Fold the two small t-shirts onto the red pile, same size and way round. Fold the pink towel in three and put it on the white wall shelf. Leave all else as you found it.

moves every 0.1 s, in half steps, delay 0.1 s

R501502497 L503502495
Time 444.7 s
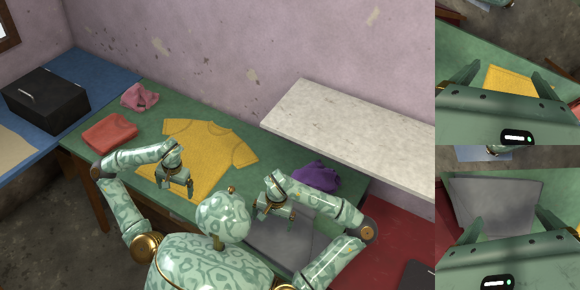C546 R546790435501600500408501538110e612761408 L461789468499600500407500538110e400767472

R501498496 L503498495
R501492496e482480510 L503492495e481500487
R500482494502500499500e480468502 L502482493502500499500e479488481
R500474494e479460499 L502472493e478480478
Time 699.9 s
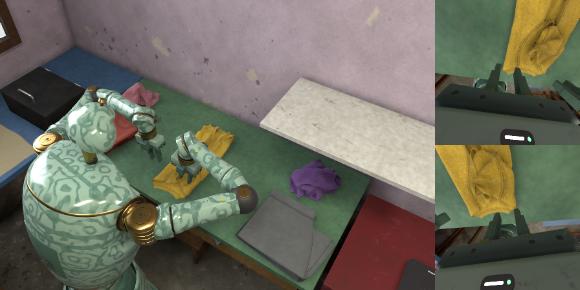C546 R468801492489599507584513447029e520751432 L436801516511599493584487447028e374757564

R501540496499500498500 L490546470
R501532496499500498500 L490536476
R499522498499500498500 L493526483503500501500
R499512498 L498512492
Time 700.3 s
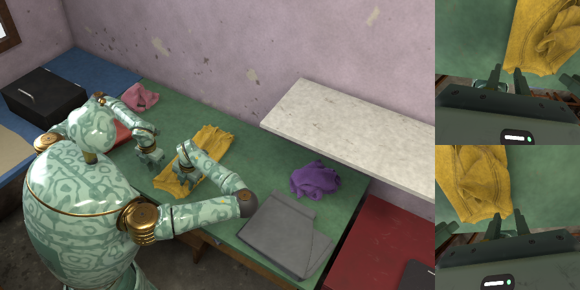C546 R468810490491599506585511448029e521755432 L435811509509599493584489447028e378763562

hold
hold
hold
R498504501 L499506498
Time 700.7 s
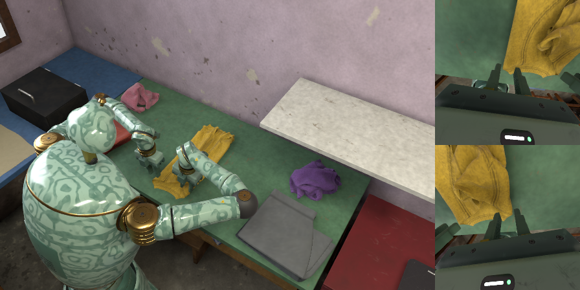C546 R468811490491599506584511448029e521756432 L434813508509599495584490447028e379764562

R497510499499502498500 L501512497500500500503
R496518499497504499500 L501518497500502500500
R496522499497504499503 L501524496501504502500
R496522499 L503524495
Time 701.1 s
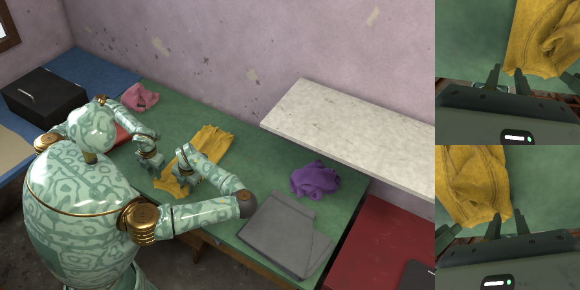C546 R468814490492600505584509446029e520757433 L435816507508599494584490446031e379765562

R495520497500502500500 L503520497500502500500
R495514497500502500500 L501514497
R497510499 L499510498
hold
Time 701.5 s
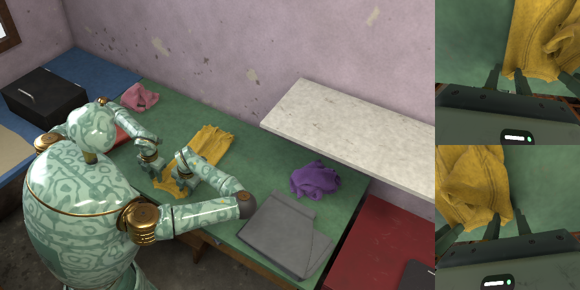C546 R467818490493600505583509445032e520760434 L435820507508600494583490445031e380768561

hold
hold
L500500500
R500502500 L500502500
R498504501 L499504498
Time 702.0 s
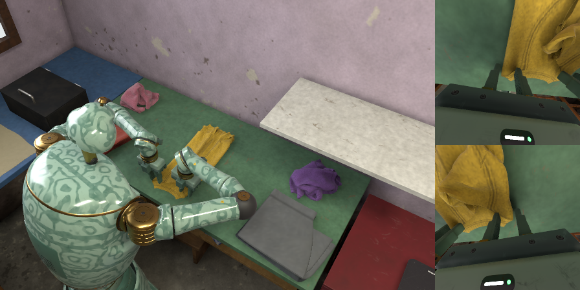C546 R467819490493600505583509445032e520760434 L435821507508600494583490445031e380768561

R497504499 L499504498
L500502500
R500502500 L500502500
R500504500 L500504500
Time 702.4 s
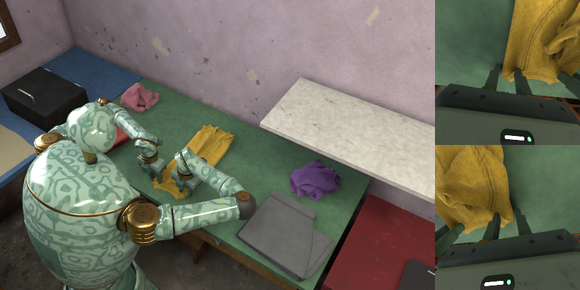C546 R467820490493600505583509445032e520761434 L435822507508600494583490445031e380769561

L499504498
R497502499 L499502498
R497504499 L499502498
R500504500499500498495 L500504500501502502496
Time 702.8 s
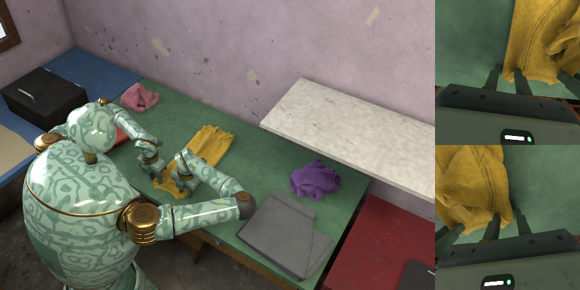C546 R467821490493600505583509445032e520761434 L435823506508600494583490445031e380769561

R500504500
L498504501500500500500
R500502500
R500504500500500500493 L498502501500500500495
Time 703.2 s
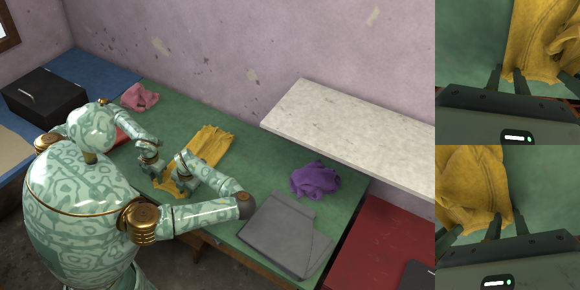C546 R467822490493600505583508445027e520762434 L435823506508600494583491444027e380769561

hold
L499504498
hold
L498504501
hold
R499504498500502500503
hold
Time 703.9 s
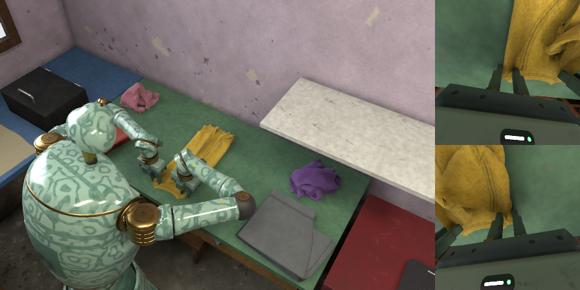C546 R467822490493600505583508445020e520762434 L435823506508600494583490444022e380769561

R500502500498500501500
R500502500498500501497
R499504498
R499504498
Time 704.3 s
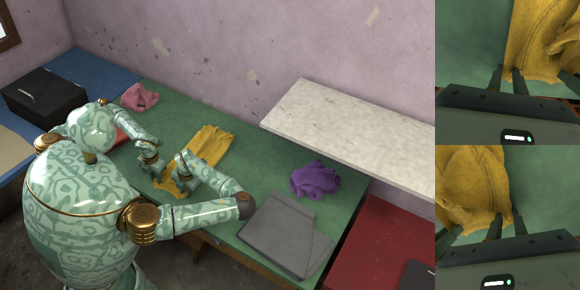C546 R467822490493600505582509444020e520762434 L435823506508600494583490444022e380769561

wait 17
R499506498
R499504498
hold
hold
hold
hold
hold
hold
hold
hold
hold
hold
hold
hold
R499506498
hold
R499504498
hold
hold
hold
hold
R499504498500498500495 L498504501501500502492
hold
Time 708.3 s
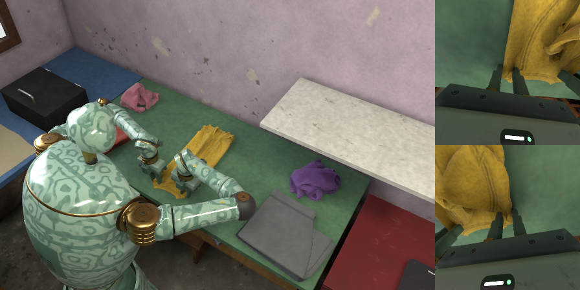C546 R467822490493600505582509444019e520762434 L435823506508600494583490444022e380769561

L497504499501498502491
hold
L498504501501500502510
R501504497497502499500
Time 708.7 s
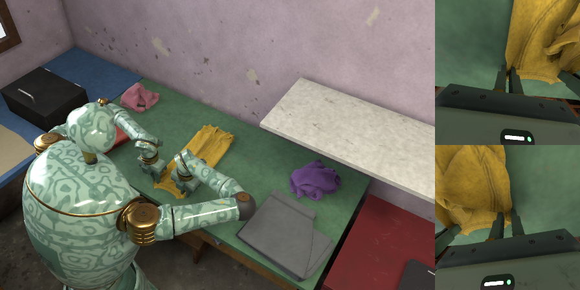C546 R467822491493600506583509445016e520762434 L436823506508600495583490445007e380769560

hold
hold
L498504501500500500497
L498504501500500500491
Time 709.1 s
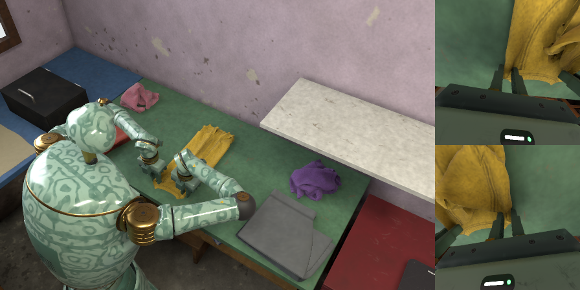C546 R467822491493600505583509444016e520762434 L435823506508600495583491445015e380769560

hold
L497504499501500502509
hold
hold
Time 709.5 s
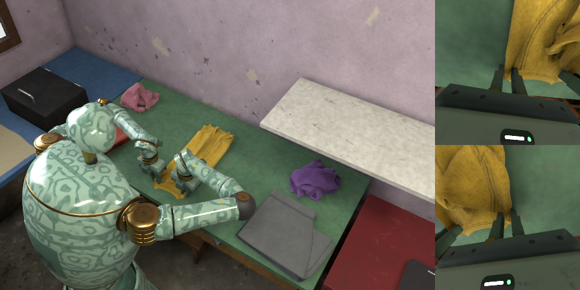C546 R467822491493600505583509444016e520762434 L435823506508600495583491445017e380769561

R501504497498500501495 L500504500499500503493
hold
hold
hold
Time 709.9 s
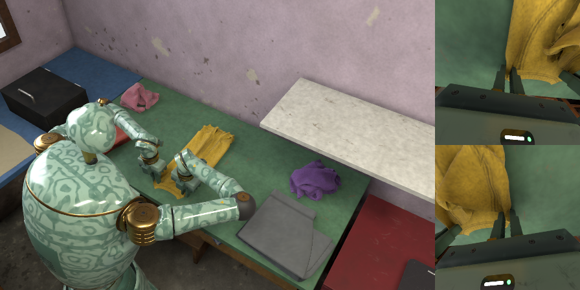C546 R467822490493600505583509444011e520762434 L436823506508600494583491444010e380769560

R499506498499500498494 L498504501500500500495
R499506498499500498494 L498504501500500500495
R501504497
R501504497498500501500
hold
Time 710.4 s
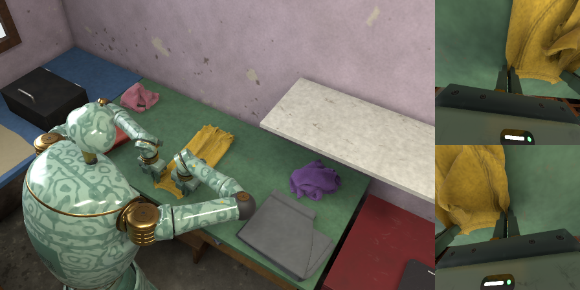C546 R467821490493600505583509444004e520762434 L436823506508599494582490444004e380769561

hold
hold
hold
hold
hold
hold
hold
hold
hold
hold
hold
hold
hold
hold
L496504501
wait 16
L498506501
hold
L498504501
hold
R501506497
hold
R501504497
hold
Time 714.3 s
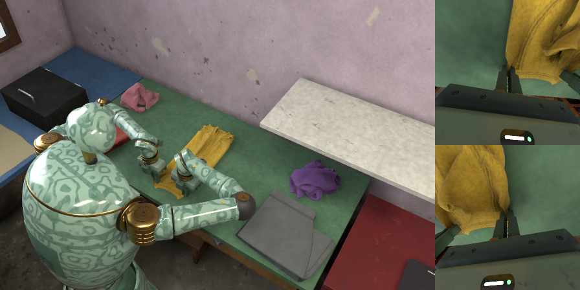C546 R467821490493600505583509444004e520762434 L436823506508600494583490444004e380769561

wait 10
R502496499 L499494503
R503484501501500502500 L499482504500498500500
R503468503501500504500 L500468506499500496500
R504456505502500506500 L500456506497500497500
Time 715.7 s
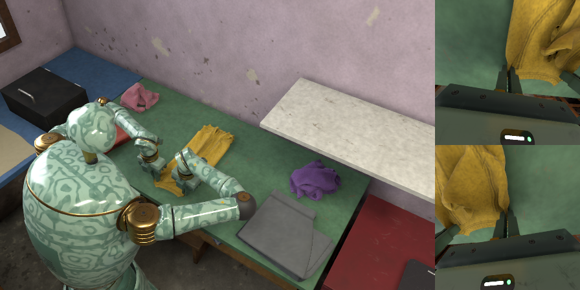C546 R467819491491599506582510444004e520761434 L436820507509599494583489445004e380768561

R504454505 L502452506497500499500
R503454503501500504500 L502454508497500499500
R503454503499500504500 L502452506496500499500
R501454504497500503500 L502452506494500502500
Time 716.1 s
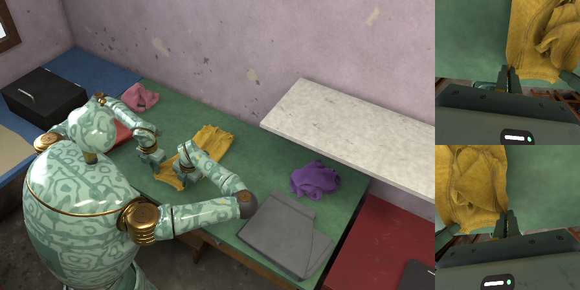C546 R468809492488599507582514445004e520757432 L436810509511599492583486445004e378763562

R501456504495500504500 L502454506
R501456504 L502454506496500501500
R501456504497500503500 L501452504494500502500
R503454503497500503500 L502452506494500502500
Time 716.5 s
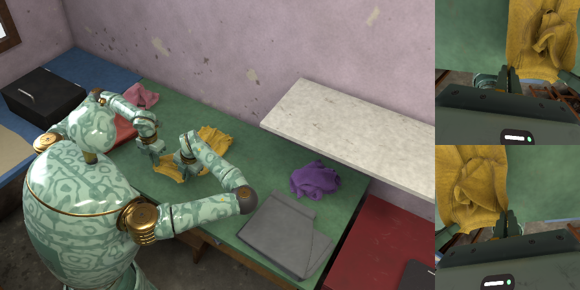C546 R468799493485599504582515444004e520752433 L437799510510599488583485446004e378758563

R503456503497500503500 L502454506497500503500
R501456504497500503500 L503454503497500503500
R501456502497500503500 L503452503494500502500
R501456502497500503500 L502452506
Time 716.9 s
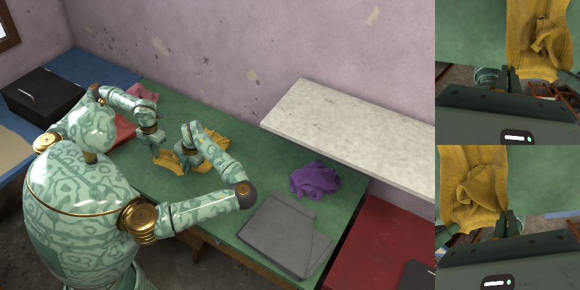C546 R469789494482598502581516444004e520747434 L438789511508598485583485446004e378752563

R501458502497500503500 L501452504496500501500
R501458502495500504500 L503454501494500502500
R501462502497500503500 L503458503
R501468502497500503500 L501464504496500501500
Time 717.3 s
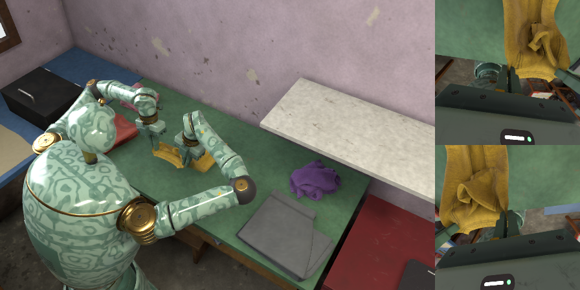C546 R469780494479598499581516443004e518742435 L439779513507598481583484447004e378746562

R500474500 L501472502
R498484501 L500480500
R500492500
hold
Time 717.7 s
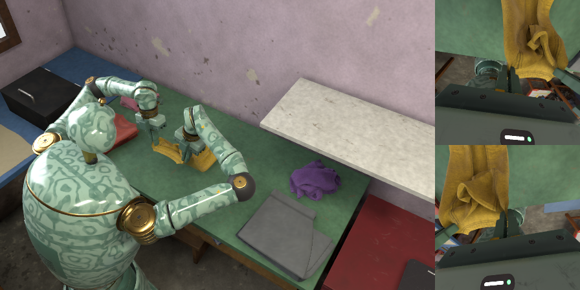C546 R469775495478598498581517443004e518739436 L439773513507598479583483447004e378742562

hold
hold
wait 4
R502498506 L503498510
R507498515 L509498520499498503500
